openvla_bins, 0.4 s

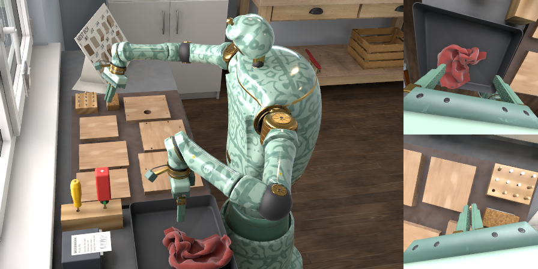R -387 -149 2023, -34 86 37, -62 -50 60, 6. L -71 203 1441, -6 80 59, -19 -59 78, 110. Base. Camera 1215, 6 -80 -59

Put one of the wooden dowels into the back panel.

177 147 111 134 59 79 0 128 128 128 128 128 128 255 128 128 128
